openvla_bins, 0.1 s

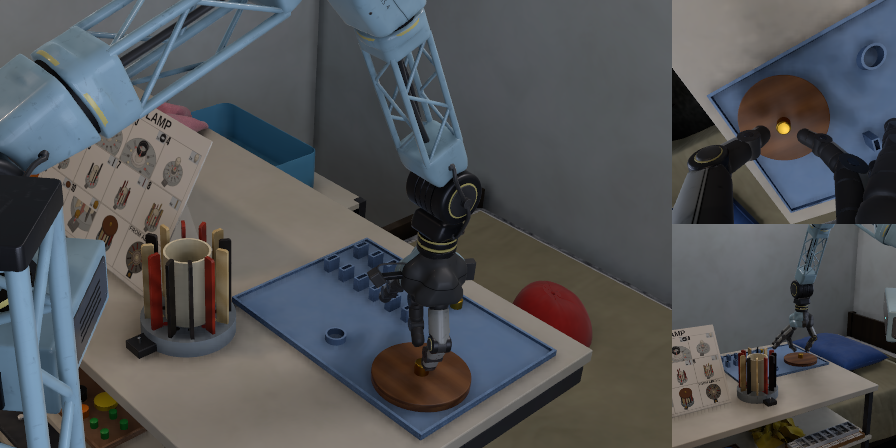R 138 189 1628, -6 87 50, -22 -50 84, 36, tips 0 -31 176, 30 125 157, 0 28 178, -30 124 157. Base. Camera 1053, 5 -86 -51

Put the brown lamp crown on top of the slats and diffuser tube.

128 133 131 128 128 128 60 128 128 128 128 128 128 128 128 128 128 128 128 128 128 128
